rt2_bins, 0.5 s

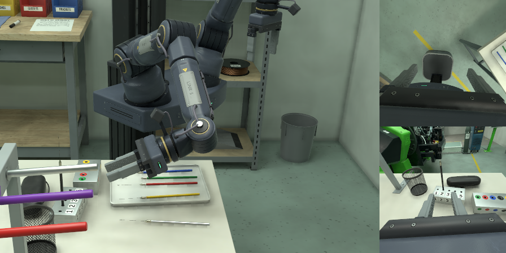R 447 -648 119, -55 -76 -34, -81 58 0, 36. L 443 -45 284, 0 0 -100, 0 -100 0, 110. Camera 1223 -1320 680, -58 71 -40, 76 65 4

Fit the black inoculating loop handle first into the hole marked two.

1 128 128 128 128 128 128 172 128 128 128 128 128 128 0
